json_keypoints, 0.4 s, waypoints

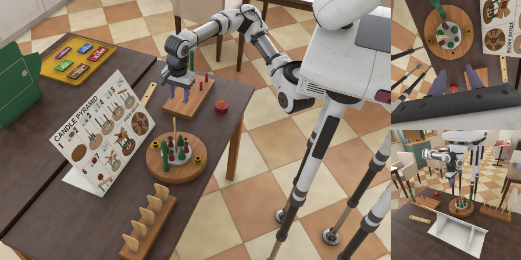R 639 129 270, 0 0 -100, 100 0 0, 47. Base. Camera 185 992 1146, 28 -62 -73, -91 -41 0
{"arm": {"points": [639.5, 129.0, 390.2, 606.0, 129.1, 270.2, 672.9, 129.4, 270.2]}, "base": [0.0, 0.0, 0.000]}

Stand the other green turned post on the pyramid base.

{"arm": {"points": [691.1, -12.3, 366.5, 657.4, -12.2, 246.5, 724.3, -11.9, 246.4]}, "base": [-0.1, 0.0, 0.000]}
